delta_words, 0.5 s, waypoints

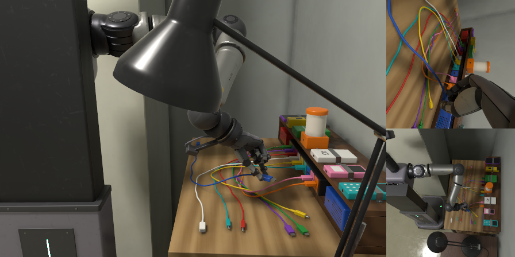R 154 304 674, 47 81 -35, 60 0 80, 5, tips 12 28 104, 13 53 105, 6 37 54, -9 35 48. Base. Camera 392, 0 28 96, 100 1 0

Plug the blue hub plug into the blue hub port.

R right 74 down 27 away 108 ccw 29 close 5t500507498i501492498r500500500 B500500500
